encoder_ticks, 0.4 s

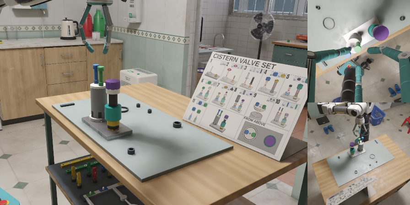R joints 66 103 -46 116 -76 104 3, 302 -454 1088, 0 0 -100, -97 -24 0, 44, tips 0 -29 200, 25 14 199, -25 14 199. Torso joints 350. Base. Camera -410 -1216 1240, 76 57 -31, 61 -80 3
2804,3221,1528,3372,1178,3235,2088,44,0,-29,200,25,14,199,-25,14,199,350,0,0,2048

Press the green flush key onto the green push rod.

2805,3214,1542,3365,1180,3253,2090,44,0,-29,200,25,14,199,-25,14,199,350,0,0,2048
